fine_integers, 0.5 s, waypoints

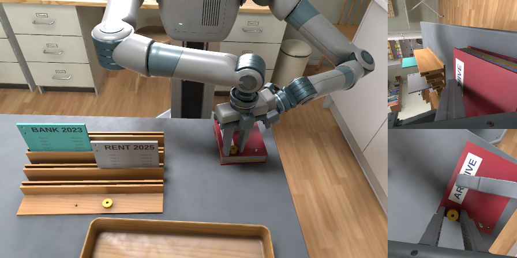R 613 100 856, 0 1 -100, -34 94 0, 34. L 540 86 854, 29 -87 -41, -16 38 -91, 0. Base. Camera 1159 -49 1479, -71 4 -71, 1 100 5
61315,10026,85566,-5377,30920,84,3418,53960,8561,85419,-4373,24728,-16129,0,0,0,0

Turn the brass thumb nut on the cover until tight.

61341,10056,85500,-13012,28592,79,1518,53958,8617,85032,-4463,24859,-16006,15,0,3,-3
